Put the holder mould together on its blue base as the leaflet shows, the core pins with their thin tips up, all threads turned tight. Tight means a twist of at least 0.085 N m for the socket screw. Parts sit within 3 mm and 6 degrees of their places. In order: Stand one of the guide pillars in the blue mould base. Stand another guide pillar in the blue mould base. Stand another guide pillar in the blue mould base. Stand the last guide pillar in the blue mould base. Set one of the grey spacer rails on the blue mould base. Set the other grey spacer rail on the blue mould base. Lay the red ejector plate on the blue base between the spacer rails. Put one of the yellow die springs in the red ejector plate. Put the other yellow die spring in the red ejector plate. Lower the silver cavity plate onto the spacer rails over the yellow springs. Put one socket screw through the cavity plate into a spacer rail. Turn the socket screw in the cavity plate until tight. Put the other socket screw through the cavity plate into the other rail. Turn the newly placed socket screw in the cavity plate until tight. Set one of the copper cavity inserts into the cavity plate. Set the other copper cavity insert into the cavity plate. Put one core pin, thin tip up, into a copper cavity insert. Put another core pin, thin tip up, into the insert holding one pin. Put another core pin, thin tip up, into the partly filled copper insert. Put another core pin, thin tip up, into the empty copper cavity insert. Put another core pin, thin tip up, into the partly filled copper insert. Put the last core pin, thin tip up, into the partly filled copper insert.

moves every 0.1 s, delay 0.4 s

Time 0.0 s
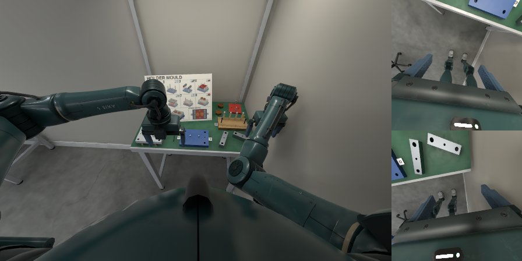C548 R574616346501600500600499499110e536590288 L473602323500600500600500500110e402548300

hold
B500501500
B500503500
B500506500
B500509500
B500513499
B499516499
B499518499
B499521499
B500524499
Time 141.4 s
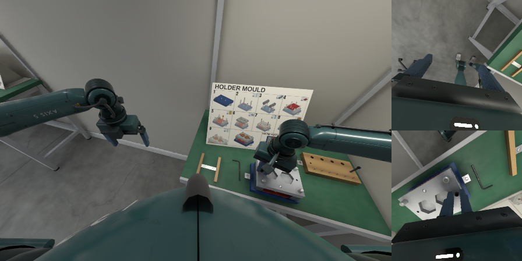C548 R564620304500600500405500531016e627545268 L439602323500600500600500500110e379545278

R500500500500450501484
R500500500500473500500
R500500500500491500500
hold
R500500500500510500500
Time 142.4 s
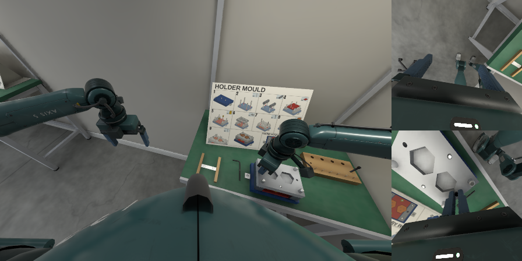C548 R564620304499600500418499443009e627544269 L439602323500600500600500499110e379545278

R500500500499560500500
R500500500499560500500e500501500
R499500500500560500500
R499500500500560499500
R499500500499560500500
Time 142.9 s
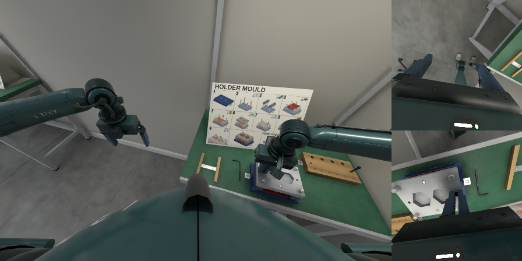C548 R564620304499600500411499546009e627546268 L439602323500600500600500500110e379545278

R499500500499560500500
R499500500500560500500e500500500
R499500500500560500500
R499500500500560500500
R499500500500561500500
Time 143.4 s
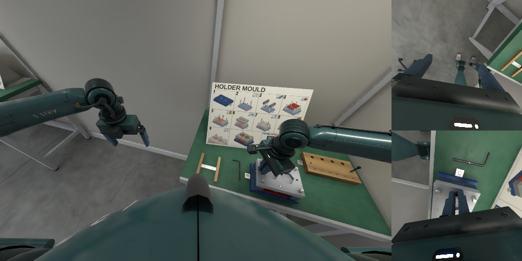C548 R564620304500600499502501600009e627547268 L439602322500600500600500500110e379545278

R499500500500560500500
R499500500500560500500
R499500500500560500500e501501499
R499500500500560500500
R499500500500560500500
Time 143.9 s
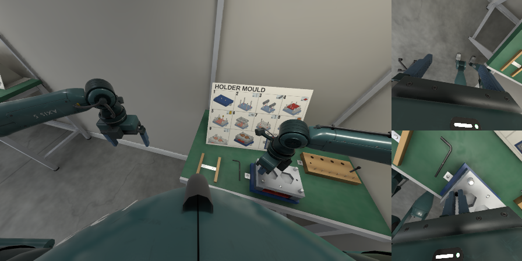C548 R564620304500600500591500542009e627549267 L439602323500600500600500500110e379545278

R499500500500560500500
R500500500500560500500e500501499
R500500500500560500500
R500500500500560500500
R500500500500560500500
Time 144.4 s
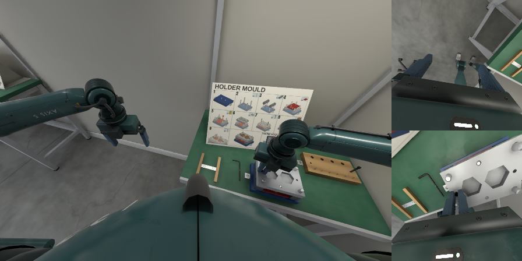C548 R564620304500600500578500437009e627551267 L439602322500600500600500499110e379545278

R500500500500551500500
R500500500500528500500
R500500500500509500500
hold
hold
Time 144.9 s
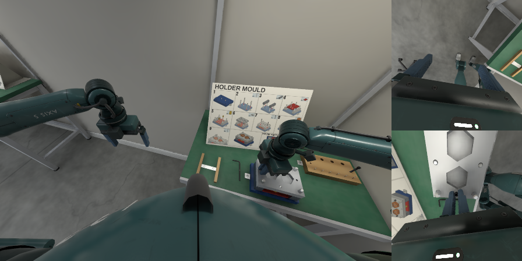C548 R564621304500600500483500401009e627553266 L439602322500600500600500500110e379545278

R500500500500500500510
R500500500500500500507
hold
hold
R500500500500490500500e500496502
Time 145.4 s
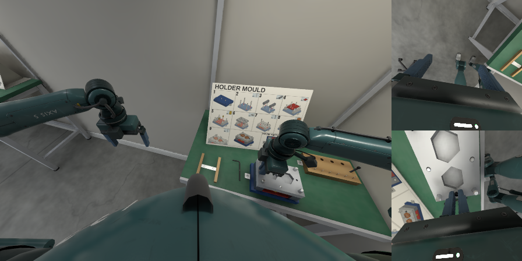C548 R564621304500600500475500403009e627553266 L439602322500600500600500500110e379545278

R500499500500467500500
R500499500501448500500
R500500500500441500500
R500500500500440500500
R500500500500440500500e500495502
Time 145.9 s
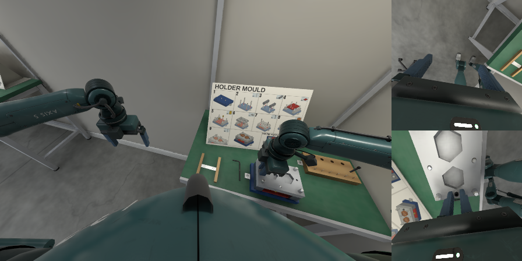C548 R564620304500600500497500400016e627551266 L439602322500600500600500500110e379545278

R500500500500440500500
R500499500500440500500
R500500500500440500500
R500500500500440500500
R500500500500440500500e500495502
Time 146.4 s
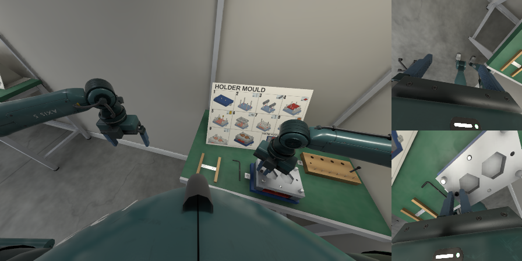C548 R564620305500600500588500452016e627550267 L439602323500600500600500499110e379545278

R500500500500439500500
R500500500500440500500
R500500500500440500500
R500500500500439500500e500495502
R500500500500439500500
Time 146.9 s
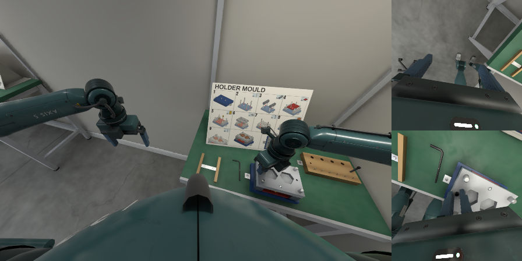C548 R564620304500600500582500557016e627548267 L439602323500600500600500500110e379545278

R500499500501440500500
R500499500501440500500
R500500500500440500500
R500500500500440500500e500494502
R500500500500440500500
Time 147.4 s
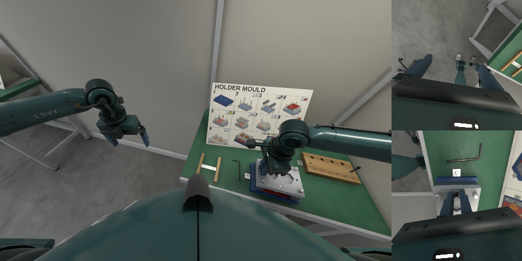C548 R564620304500600500485500599016e627547268 L439602322500600500600500500110e379545278

R500499500500440500500
R500500500500440500500
R500500500500439500500
R500500500500440500500e501494501
R500500500500440500500
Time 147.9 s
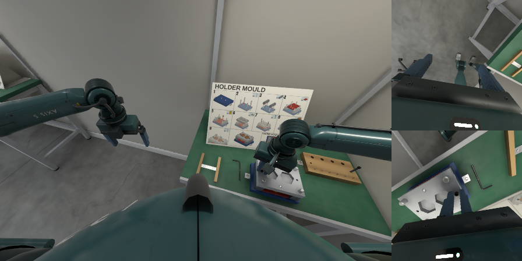C548 R564620304500600500405500530016e627545269 L439602323500600500600500499110e379545278

R500500500500449500485
R500500500500472500500
hold
hold
hold
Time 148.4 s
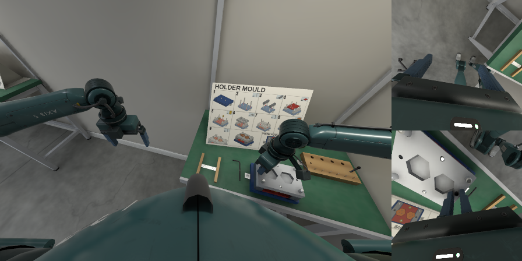C548 R564620304500600500422500437015e627543269 L439602323500600500600500500110e379545278

hold
R500500500500525501500
R500500500500550501500
R500500500500559501500
R500500500500559500500e501500499
R500500500500560500500
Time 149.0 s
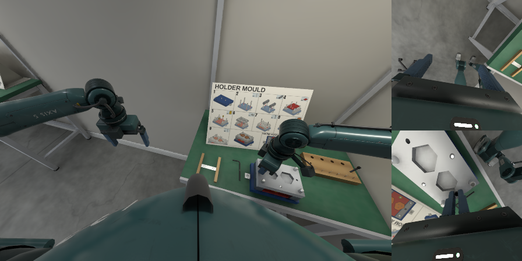C548 R564620304500600500423500436009e627544269 L439602322500600500600500500110e379545278

R499500500499561500500
R499500500499560500500
R499500500500560501500
R499500500500561501500e500501499
R499500500500561501500
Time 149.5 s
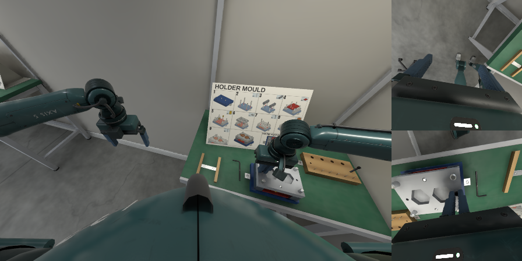C548 R564620304499600501404499530009e627545268 L439602323500600500600500500110e379545278

R499500500499560500500
R499500500499560500500
R499500500500560501500
R499500500500560501500e501501498
R499500500500560501500
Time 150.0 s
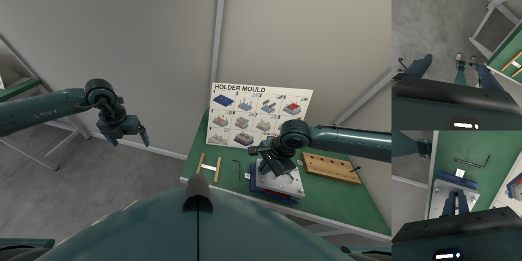C548 R564620304500600500496500600009e627547268 L439602322500600500600500500110e379545278

R499500500499560500500
R499500500499560501500
R499500500500558501500
R499500500500548501500e500501499
R499500500500537500500
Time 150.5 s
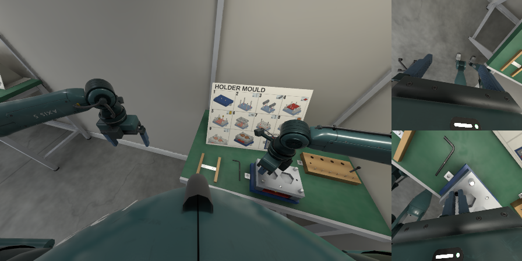C548 R564620304499600501582500557009e627548267 L439602323500600500600500500110e379545278

R499500500499531500500
R499500500500530501500
R499500500500530501500
R499500500500529501500
R499500500500529501500
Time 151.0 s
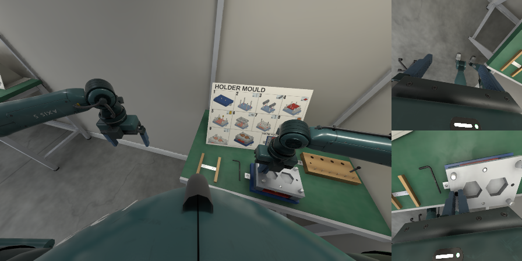C548 R564620304500600500596500473009e627550267 L439602322500600500600500500110e379545278

R500500500500529500500e500497501
R500500500500530500500
R500500500500530500500
R500500500500530500500
R500500500500489500500
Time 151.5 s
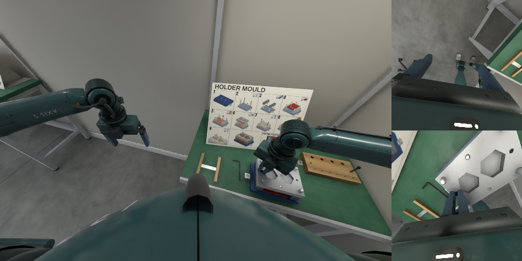C548 R564620304499600500564501423008e627550266 L439602323500600500600500499110e379545278

hold
hold
hold
hold
R500500500500511500500
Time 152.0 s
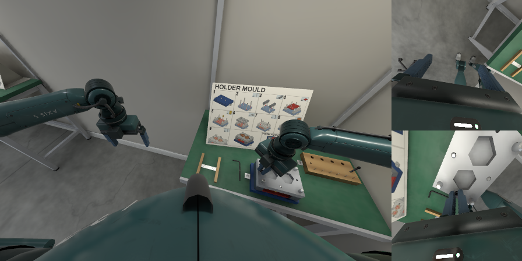C548 R564620304499600500553501415008e627551266 L439602323500600500600500500110e379545278

R500500500500522500500
R500500500499523500500
R500500500499519500500
R500500500500511500500
hold
hold
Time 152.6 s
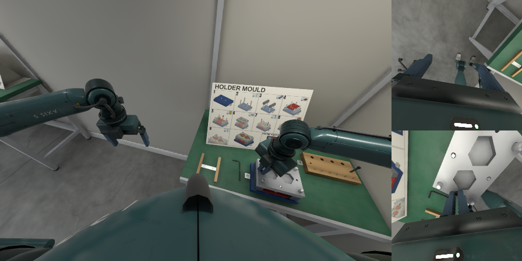C548 R564620304499600500537501407008e627551266 L439602322500600500600500500110e379545278

hold
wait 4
R500500499500500500510
hold
R500500500
hold
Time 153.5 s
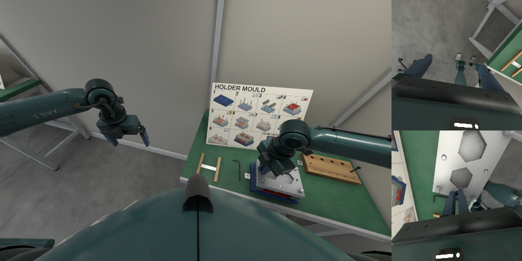C548 R564620304499600500524500403009e627552266 L439602322500600500600500500110e379545278

R501499500
R507489500500497500500
R516479501500493500500
R530481502500487500500
R544489502500481500500
R551493502500478500500
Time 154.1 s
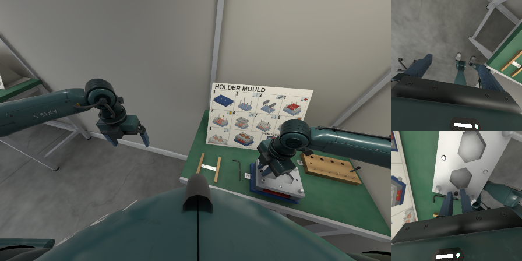C548 R565619304499600500526500403019e628551265 L439602322500600500600500500110e379545278

R552494502500477500500
R552495502500476499500
R552496502500476499500
R552497502500477500500
R552499503500477500503
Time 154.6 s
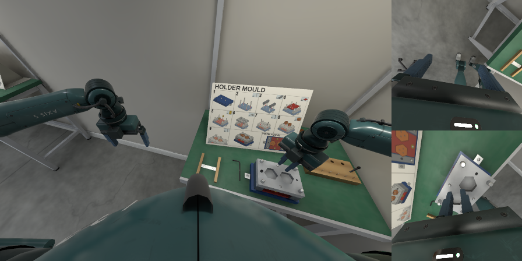C548 R587612305499600500556500417019e634543248 L439602323500600500600500499110e379545278

R551501503500476499500
R551503502500476499500
R552505502500476499500
R551507502500477500500
R551509503500477500500
